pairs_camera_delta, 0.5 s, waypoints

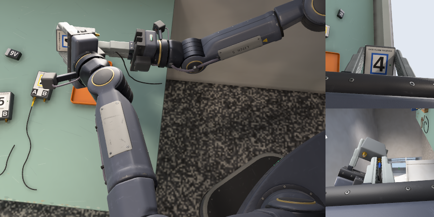R -142 -141 795, -97 -5 -23, -22 43 88, 7. L -221 -153 761, -56 -54 62, 16 -81 -56, 54. Camera 975, 0 -34 -94

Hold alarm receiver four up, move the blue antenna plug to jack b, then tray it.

R: position x=+0 y=+0 z=+0 rotation rx=+62.2 ry=+3.3 rz=+14.3 grip=-7 | L: position x=+0 y=-1 z=+0 rotation rx=+0.3 ry=+0.1 rz=-0.3 grip=-10
